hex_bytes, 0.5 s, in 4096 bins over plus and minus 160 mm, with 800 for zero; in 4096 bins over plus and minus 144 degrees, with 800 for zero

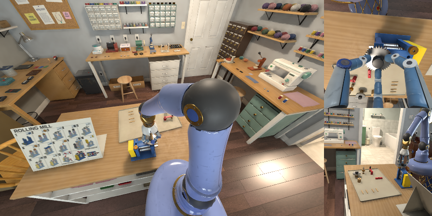R -68 605 334, 0 100 0, -97 0 26, 38, tips 0 -27 146, 23 13 146, -23 14 147. Base. Camera 784, 0 72 70, 100 0 0

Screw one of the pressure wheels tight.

7FF7FF7FE7FF8014A7BBA800800800800800800800800800800800800
